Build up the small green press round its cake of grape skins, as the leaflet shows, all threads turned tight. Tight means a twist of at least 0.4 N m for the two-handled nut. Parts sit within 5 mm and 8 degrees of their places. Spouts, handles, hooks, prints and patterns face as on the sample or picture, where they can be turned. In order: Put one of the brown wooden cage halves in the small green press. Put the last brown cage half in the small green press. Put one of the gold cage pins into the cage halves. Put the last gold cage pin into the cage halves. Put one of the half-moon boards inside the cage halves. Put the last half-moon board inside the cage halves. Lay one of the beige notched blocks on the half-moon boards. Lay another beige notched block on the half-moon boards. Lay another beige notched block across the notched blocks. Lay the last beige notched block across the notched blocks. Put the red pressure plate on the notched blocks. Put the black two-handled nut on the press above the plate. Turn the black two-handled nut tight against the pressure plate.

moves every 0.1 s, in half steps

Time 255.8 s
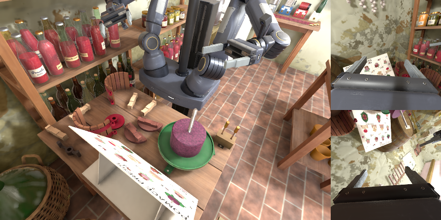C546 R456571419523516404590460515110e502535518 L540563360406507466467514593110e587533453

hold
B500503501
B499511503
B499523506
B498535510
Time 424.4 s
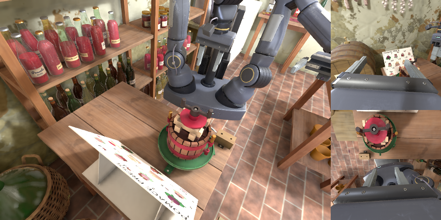C546 R543583378499600500413499550050e518527451 L610563341419507442443514581110e629533443

hold
hold
hold
hold
hold
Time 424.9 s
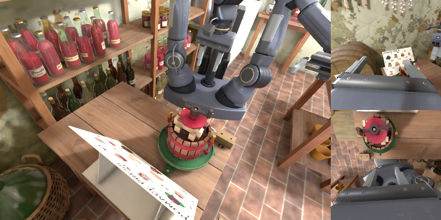C546 R544583378499600500413499550050e519527451 L610563341419507442443514581110e629533443

hold
hold
hold
hold
hold
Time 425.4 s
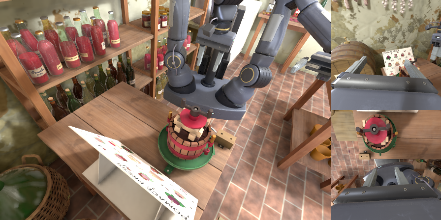C546 R544583378499600500413499550050e519527451 L610563341419507442443514581110e629533443

done
